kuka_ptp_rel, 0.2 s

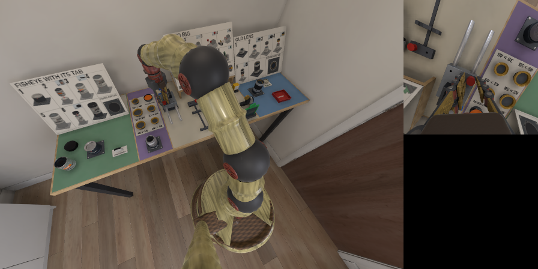R joints -17 20 22 73 0 65 168, 655 196 98, 0 0 -100, -49 87 0, 29. Torso joints 40. Base. Camera 40 172 713, 46 -16 -87, -33 -94 0

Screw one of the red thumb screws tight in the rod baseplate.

PTP_REL {A1 -0.01, A2 -0.01, A3 -0.36, A4 -0.35, A5 -0.08, A6 0.79, A7 -3.85}
